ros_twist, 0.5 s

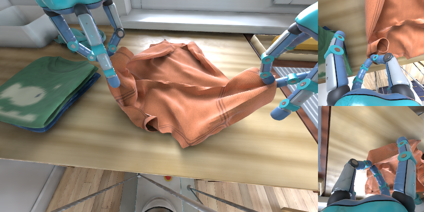R 299 -204 95, 0 9 -100, 42 91 8, 0, tips 0 -8 120, 76 0 122, 0 5 119, -83 0 119. L 344 102 113, -2 -6 -100, 43 -90 5, 0, tips 0 7 120, 76 0 122, 0 -5 119, -76 0 121. Base. Head 0 56. Camera 148 0 239, 56 0 -83, 0 -100 0

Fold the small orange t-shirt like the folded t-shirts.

right_twist: {linear: {x: -0.007, y: -0.015, z: -0.012}, angular: {x: 0.00, y: 0.00, z: 0.00}}
right_gripper: {position: 0.000}
right_thumb: {thumb_x: 0.000, thumb_y: 0.000, thumb_z: 0.000}
right_index: {index_x: 0.000, index_y: 0.000, index_z: 0.000}
right_middle: {middle_x: 0.000, middle_y: 0.000, middle_z: 0.000}
right_ring: {ring_x: 0.000, ring_y: 0.000, ring_z: 0.000}
left_twist: {linear: {x: -0.023, y: 0.075, z: -0.033}, angular: {x: -0.04, y: -0.02, z: -0.27}}
left_gripper: {position: 0.000}
left_thumb: {thumb_x: 0.000, thumb_y: 0.000, thumb_z: 0.000}
left_index: {index_x: 0.000, index_y: 0.000, index_z: 0.000}
left_middle: {middle_x: 0.000, middle_y: 0.000, middle_z: 0.000}
left_ring: {ring_x: 0.000, ring_y: 0.000, ring_z: 0.000}
cmd_vel: {linear: {x: 0.000, y: 0.000}, angular: {z: 0.000}}
head: {pan: 0.00, tilt: 0.00}
